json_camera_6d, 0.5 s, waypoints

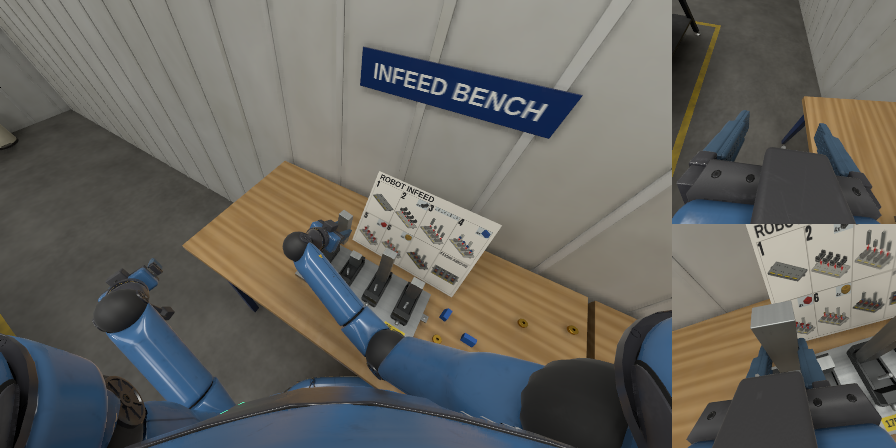R 20 18 807, 52 -17 84, 76 54 -36, 38. L -517 137 632, -56 -9 82, 68 -61 40, 94. Base. Camera 851, 0 -61 -80
{"right": {"position": [0.020, 0.018, 0.807], "rotation": [0.393, -0.821, -0.414, 0.758, 0.544, -0.361], "gripper": 0.038}, "left": {"position": [-0.517, 0.137, 0.632], "rotation": [-0.465, -0.787, -0.405, 0.683, -0.610, 0.402], "gripper": 0.094}, "base": [0.000, 0.000, 0.000]}

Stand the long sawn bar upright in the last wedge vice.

{"right": {"position": [-0.033, 0.052, 0.855], "rotation": [0.269, -0.858, -0.437, 0.838, 0.433, -0.333], "gripper": 0.028}, "left": {"position": [-0.517, 0.137, 0.632], "rotation": [-0.465, -0.787, -0.406, 0.683, -0.610, 0.401], "gripper": 0.094}, "base": [0.000, 0.000, 0.000]}
